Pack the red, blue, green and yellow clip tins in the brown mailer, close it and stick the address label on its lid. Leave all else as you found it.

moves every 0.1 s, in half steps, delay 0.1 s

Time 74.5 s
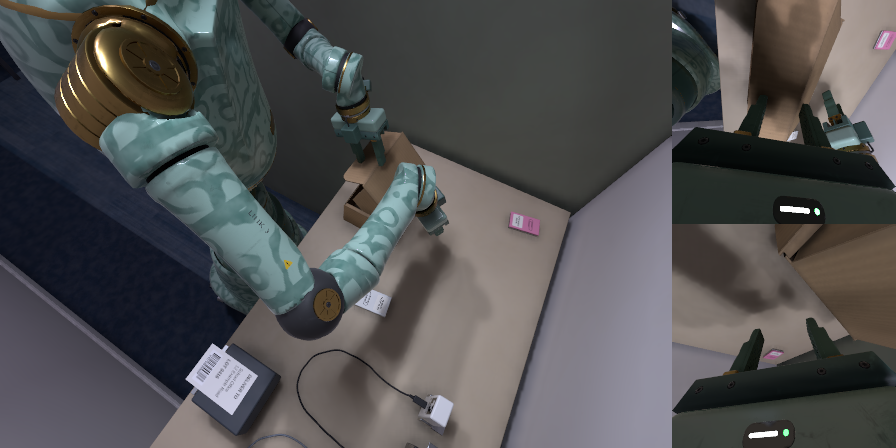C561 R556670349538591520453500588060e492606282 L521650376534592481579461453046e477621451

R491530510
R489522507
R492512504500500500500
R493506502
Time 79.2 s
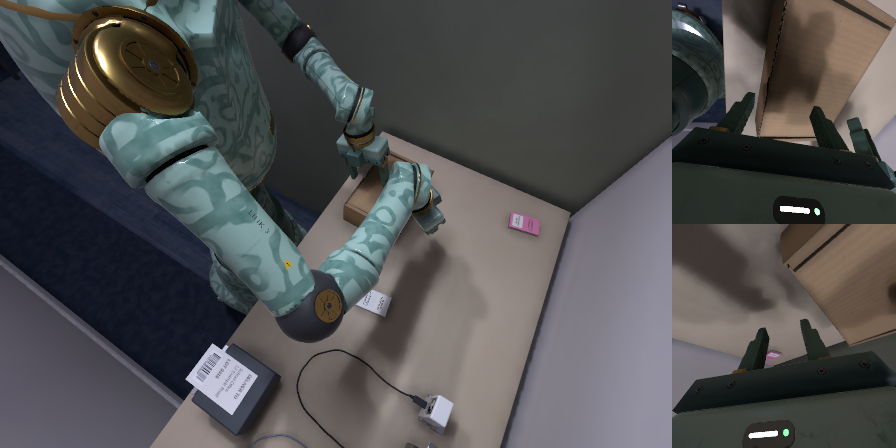C561 R552667345539591516450507586045e491604278 L521667377524596487584472453078e475622449

R472488409469482486500 L497498529493474483500
R469492404465480485500 L496506532493472481500
R467494404465480485500 L496508534493470481500
R469492404467480485500 L496508534491470481500
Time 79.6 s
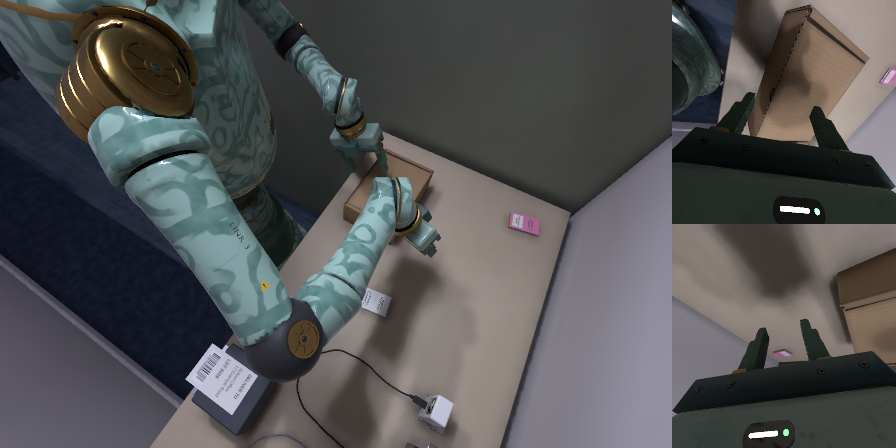C561 R547664327547588502441530574045e484597266 L521665384538592488587460470078e469625455

R469492404467480485500 L497508535491470481500
R469492404467480485500 L497508535491470481500
R471492405467480485500 L497508535491470481500
R471492407466480483500 L497508537491472481500
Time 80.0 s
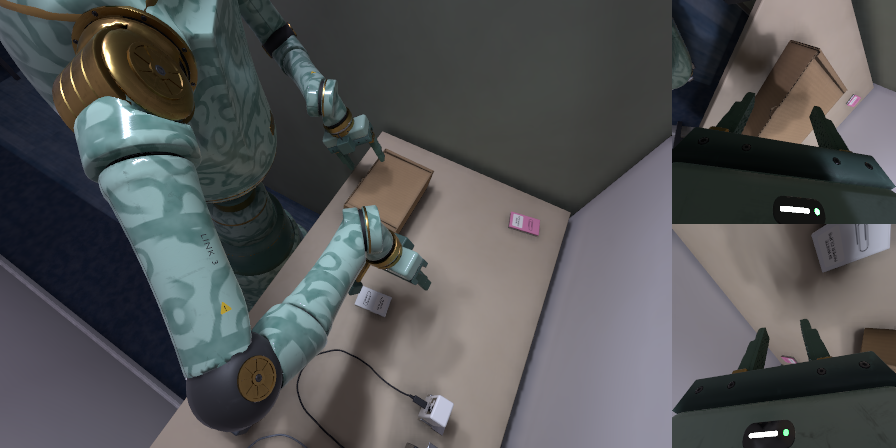C561 R540662303559580488435556551045e471586253 L520668392555584493583445496078e458629462

R470490409467480483500 L497508537493472481500
R471490418471482487500 L495508536491470481500
R478492430474486488500 L495506536491470481500
R484494451482490492500 L495506536491470481500
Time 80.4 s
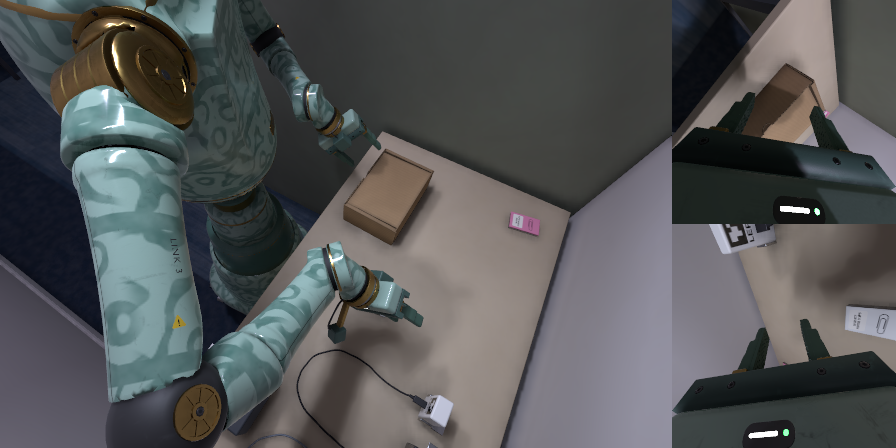C561 R534660286569570481436571529045e464578248 L519669399565576500575435515078e452630464

R489496469489494496500 L496508539491470481500
R495498484494498498500 L496508539491470481500
L494508538493470481500
L494508534495474484500
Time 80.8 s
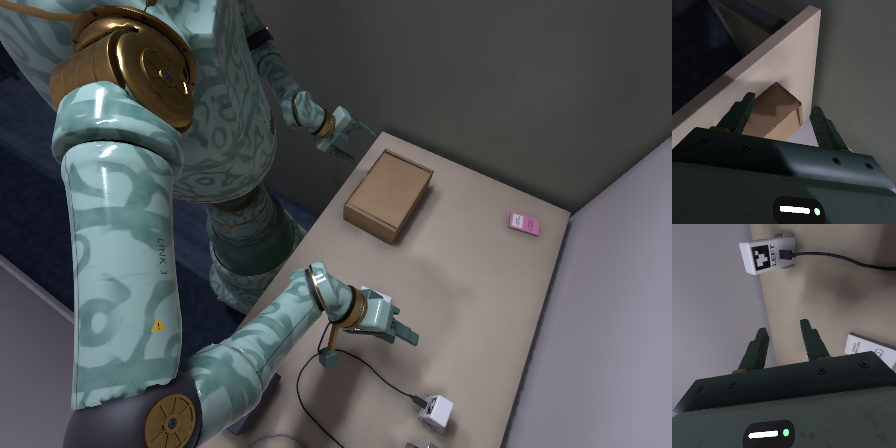C561 R532659278573565478438576519045e461574246 L519671407575566511559427535078e444632465

L495506528494478486500
L498504520495484490500
L498502514497490495500
hold
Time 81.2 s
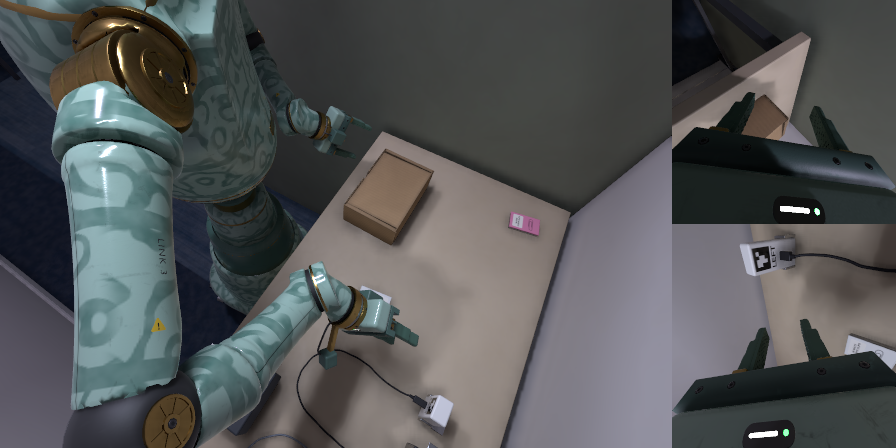C561 R532659278573565478438576519045e461574246 L518672413579558521544423547078e438633464

L497500501501498498500
hold
hold
hold
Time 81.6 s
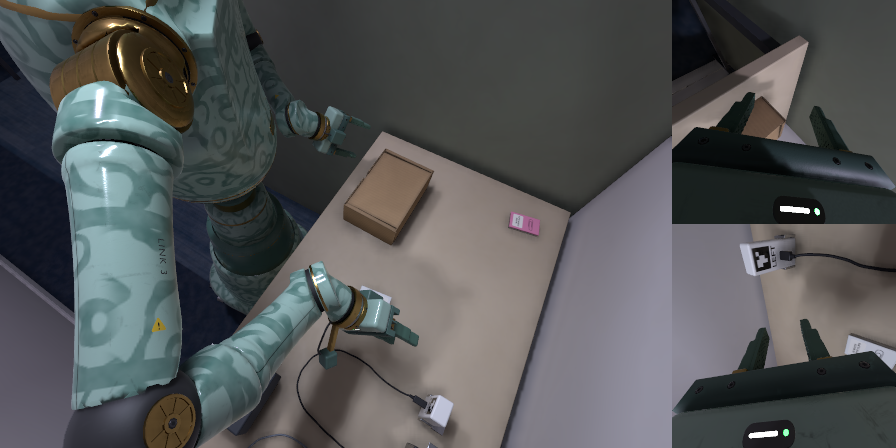C561 R532659278573565478438576519045e461574246 L517672414579557523542423548078e438633464

B496503498
B488508495
B480514492
B473519489
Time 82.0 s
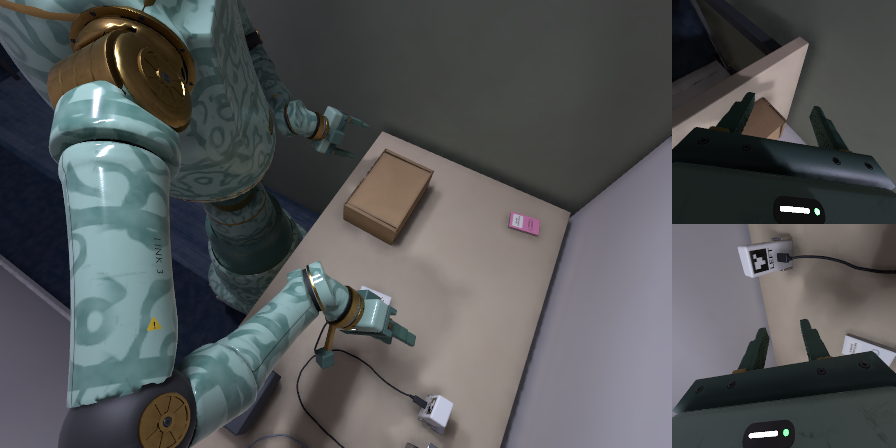C561 R527659279573565477438576519045e454574249 L514672415579557522542423547078e434633466

B467523486
B462527484
B459529483
B458529483
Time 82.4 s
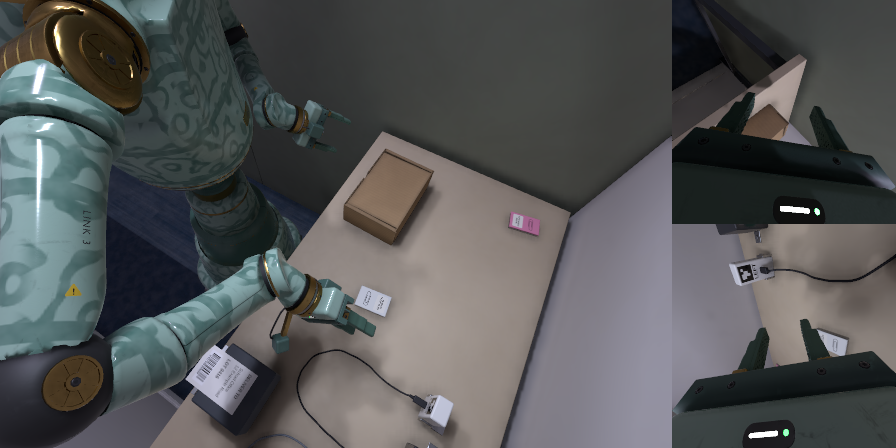C561 R510659283572565475439576522045e438574255 L502672419580557519544423546078e424633473

B459529483
B462527484
B466524486
B471520488
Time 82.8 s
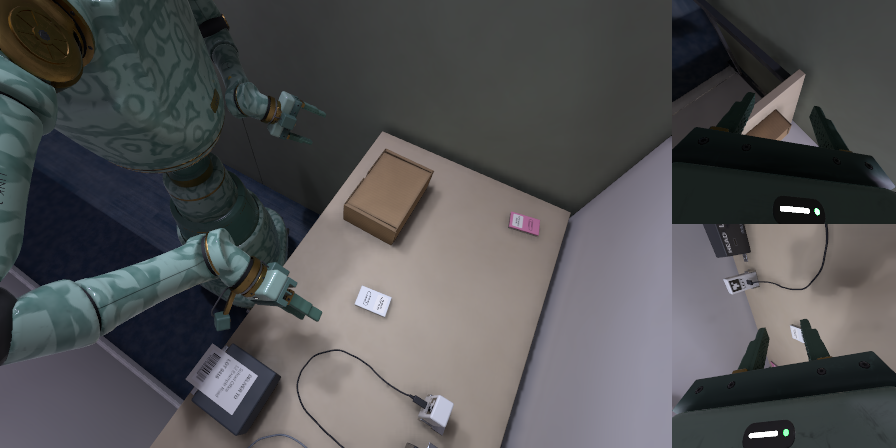C561 R485659290571565471440576525045e412574265 L484672427581557515546423544078e410633484

B478515491
L503500499 B487509494
R504502499500500500500
hold
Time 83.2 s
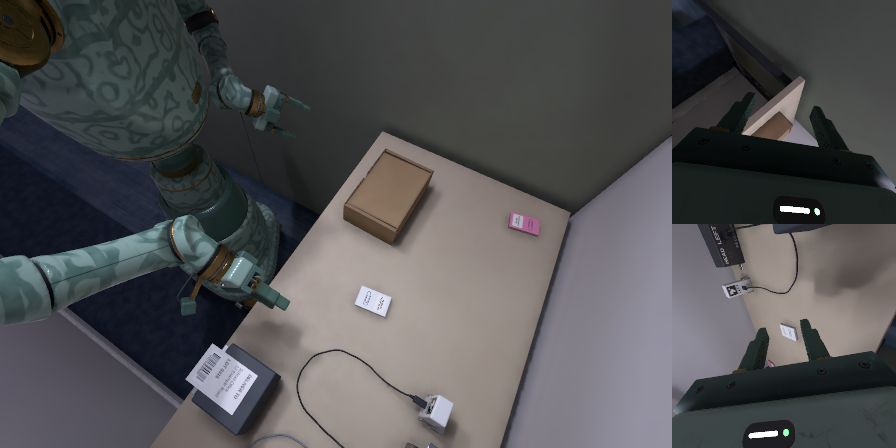C561 R472659294570564469441576526045e399574271 L475672431581557513547423542078e403633490

hold
hold
R496498501500500500510
R491498495
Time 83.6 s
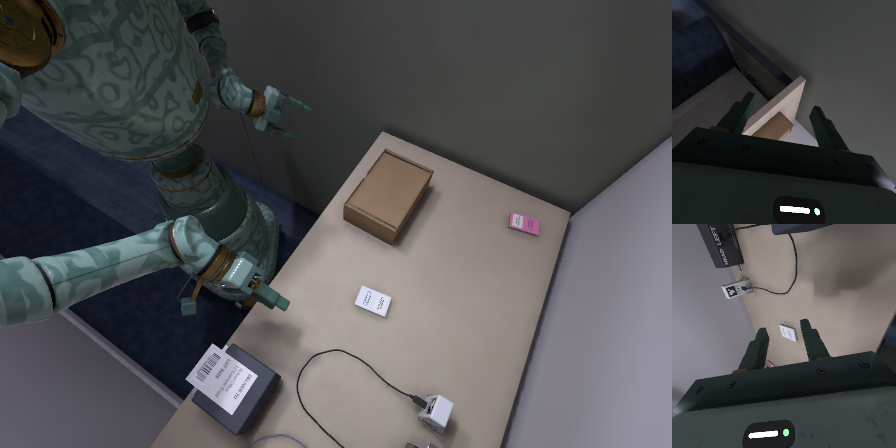C561 R472659294570565469441576526045e398575271 L475672430581557513548423542078e403633490

R480498490500502500500
R462498482
R447496475499504502500
R433496466501506503500
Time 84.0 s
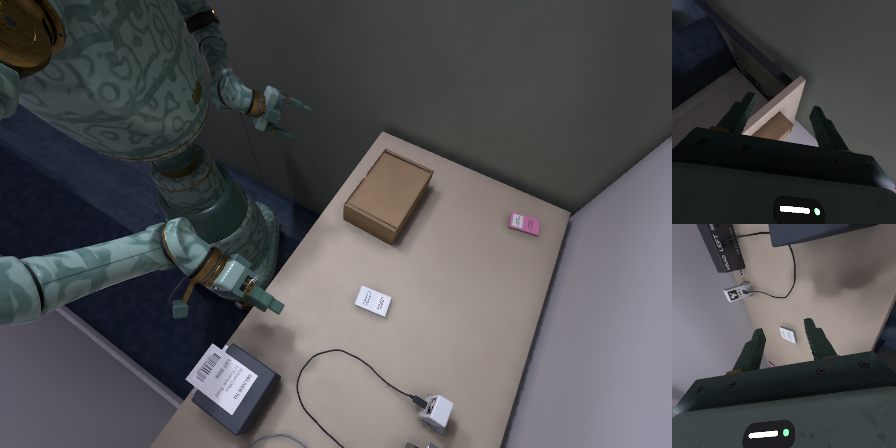C561 R468659292569565468441576527055e397572271 L476672430581557513548423542078e403633490

R424498461501506503500
R420500460503508505500
R420500460502508507500
R429502465503508505500
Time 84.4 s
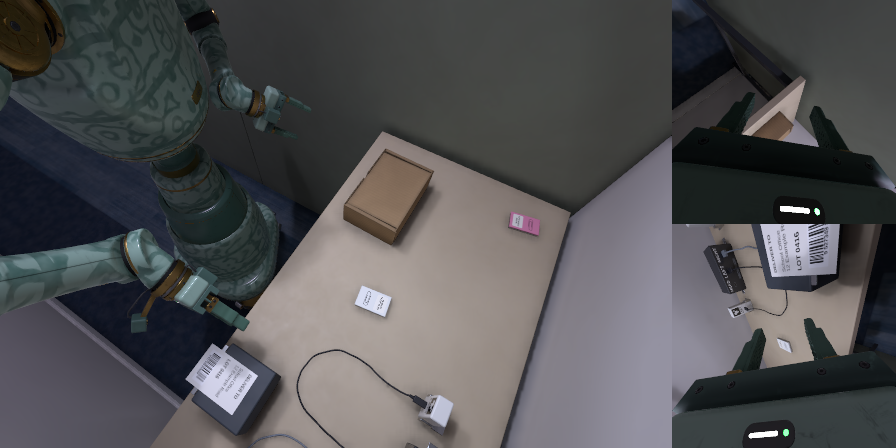C561 R452658284566567465441574531055e392562269 L475672430581557513548423542078e403633490

R440506471505506506500
R457506478503504505500
R473504485501504503500
R487502494
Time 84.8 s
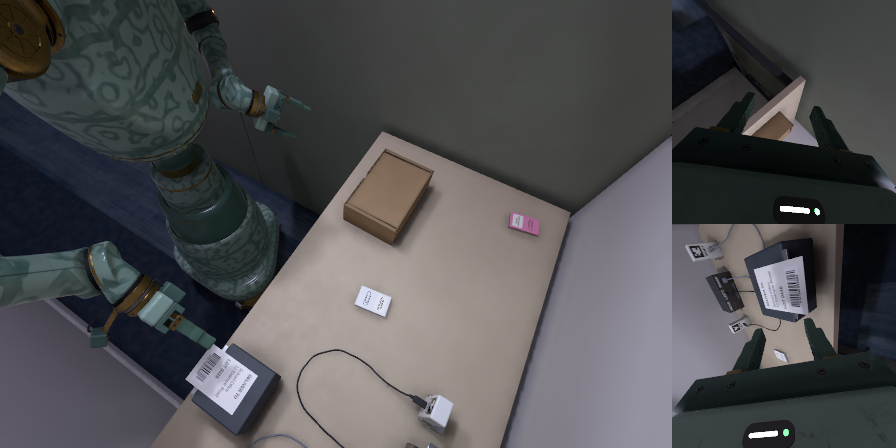C561 R439659277562570464439571535055e390555269 L475672430581557513548423542078e403633490

hold
hold
R494500494497500497490
R488502490492500491500
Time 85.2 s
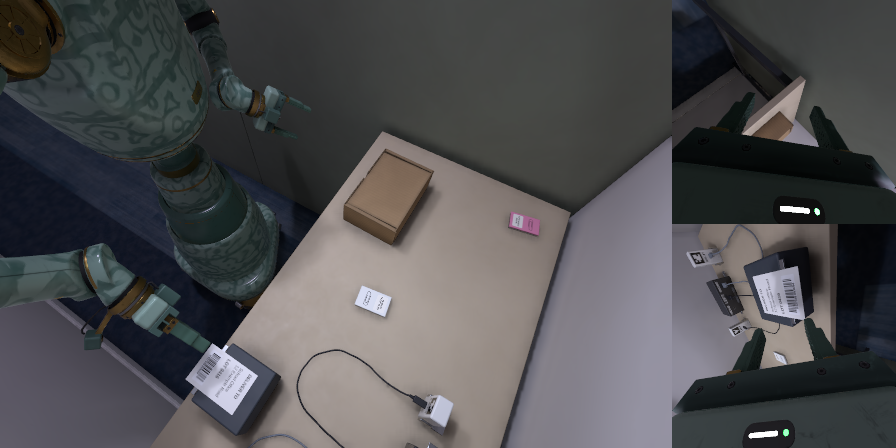C561 R437659276561571464440571536055e390555269 L475672430581557513548423542078e403633490

R482506484490500484500
R479512479490500480500
R488520479489498482500
R499528483493498489500
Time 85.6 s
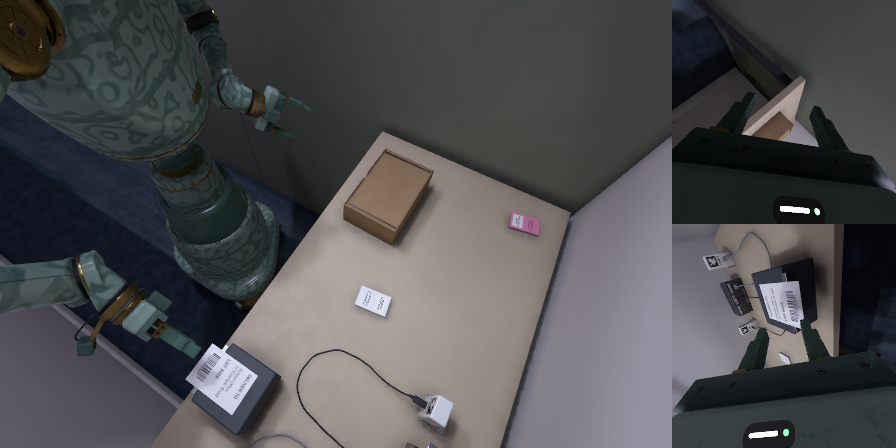C561 R434661273568561459447579531045e390560269 L475672430581557513548423542078e403633490

R506532487497500495500
R509530490
R511522493
R513512493
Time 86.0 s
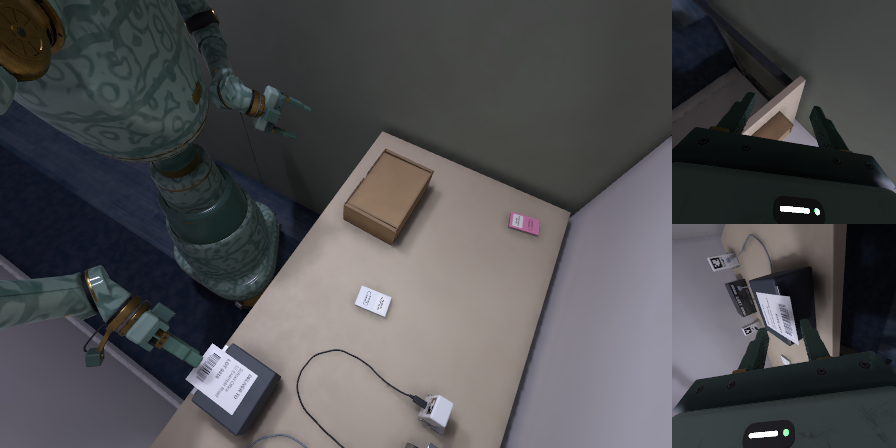C561 R435667269572556458452583528045e391568270 L475672430581557513548423542078e403633490

R515504492
R518500491
R516500490
R511500493
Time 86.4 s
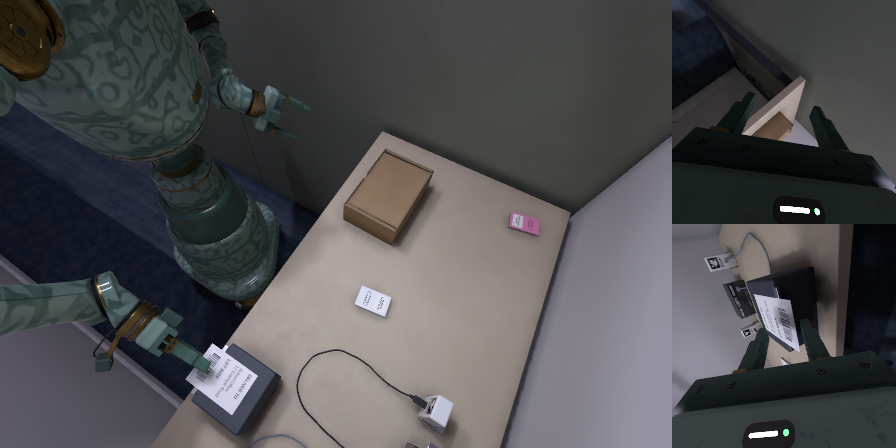C561 R438669268572556458452583528045e391569270 L475672430581557513548423542078e403633490

hold
hold
R500498500
hold
R500500500500500500460
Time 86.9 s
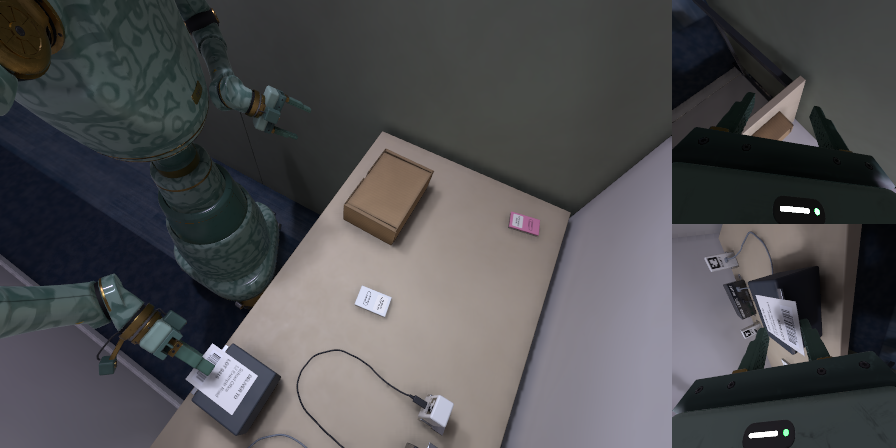C561 R440669267571556458452583528045e392569270 L475672430581557513548423542078e403633490

R500500500500500500460
R500500500500500500476
hold
hold
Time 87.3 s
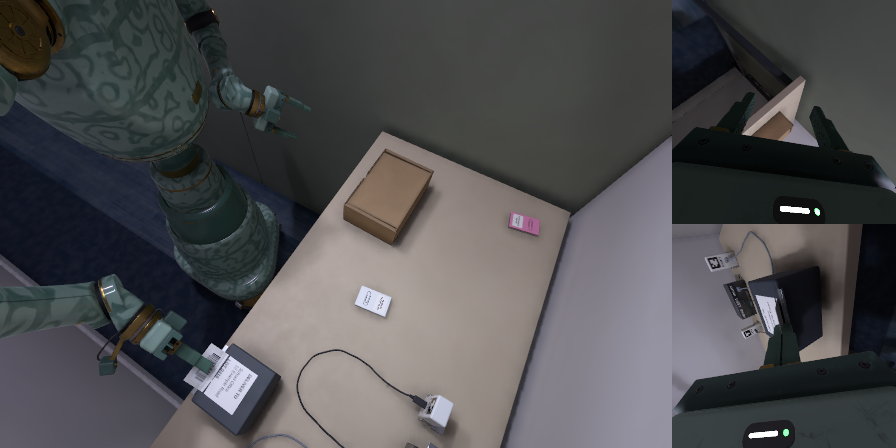C561 R440669267571556458452583528000e392569270 L475672430581557513548423542078e403633490

hold
R499498502
R500496500
R500490500
R502480501
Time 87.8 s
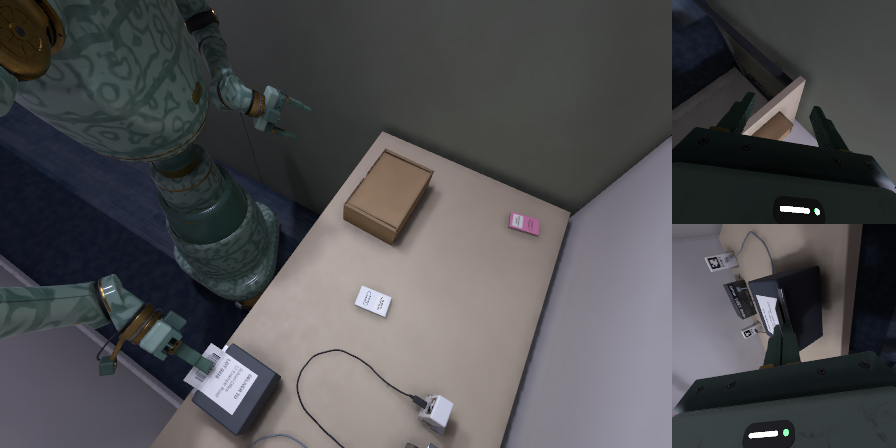C561 R440669267571556458452583529000e392568270 L475672430581557513548423542078e403633490

R503470499
R503458499
R504446499
R508438500
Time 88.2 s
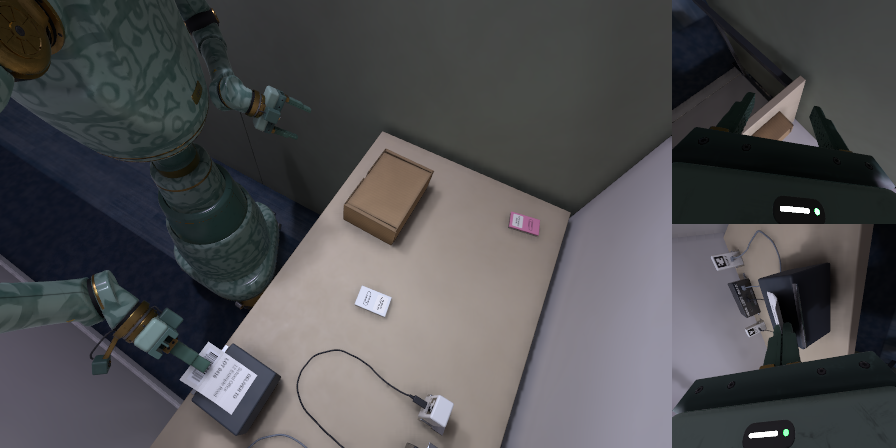C561 R440661266571556458451583529000e390560269 L475672430581557513548423542078e403633490

R513436504
R527442515
R542450526499498502500
R561462538
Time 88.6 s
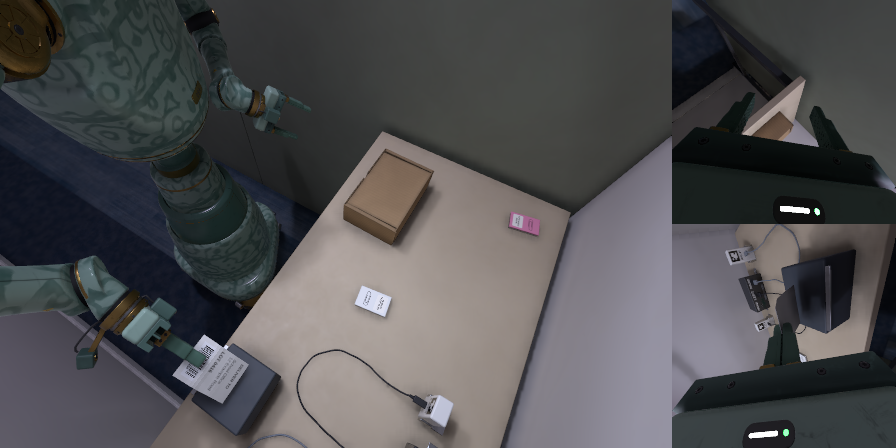C561 R443650268571556458451583529000e389551270 L475672430581557513547423542078e403633490

R574472551501498503500
R580480559501496503500
R583486564499496502500
R581488569500496500500
